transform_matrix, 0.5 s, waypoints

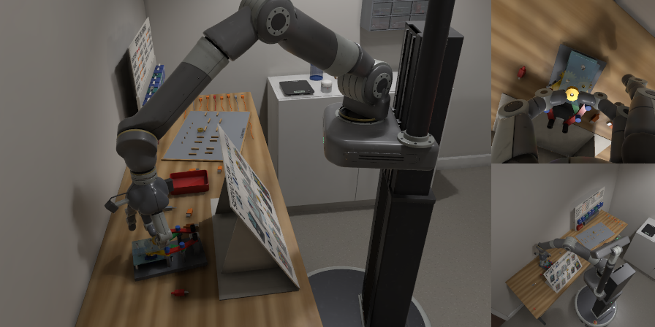R 584 377 938, -2 3 -100, 67 -74 -3, 17, tips 0 -23 159, 30 95 175, 0 18 160, -30 95 176. Base. Camera 222 1142 1611, 14 -86 -50, -99 -14 -4
matrix: 0.738 0.675 -0.018 0.584 0.675 -0.738 0.025 0.377 0.004 -0.031 -1.000 0.938; gripper: 0.017; thumb: 0.000 -0.023 0.159; index: 0.030 0.095 0.175; middle: 0.000 0.018 0.160; ring: -0.030 0.095 0.176
base: 0.000 0.000 0.000

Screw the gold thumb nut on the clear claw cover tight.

matrix: 0.996 0.092 -0.005 0.583 0.092 -0.995 0.029 0.376 -0.003 -0.030 -1.000 0.937; gripper: 0.001; thumb: 0.000 -0.005 0.148; index: 0.030 0.095 0.176; middle: 0.000 -0.008 0.144; ring: -0.030 0.095 0.175
